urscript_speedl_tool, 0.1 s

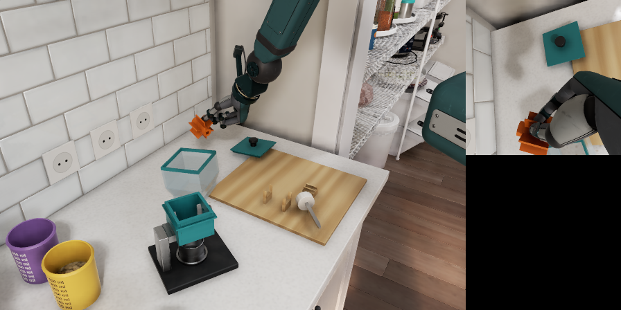R -60 446 902, -87 45 18, 48 78 40, 0, tips 15 40 123, 17 53 124, 6 45 63. Base. Camera 613, 0 52 85, 100 0 0

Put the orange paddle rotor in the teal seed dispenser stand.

speedl(in_tool([-0.145, -0.206, -0.068, 0.15, -0.65, -0.82]), a=5)
rq_move(255)
set_thumb([0.000, 0.000, 0.000])
set_index([0.000, 0.000, 0.000])
set_middle([0.000, 0.000, 0.000])
set_base([0.000, 0.000, 0.00])
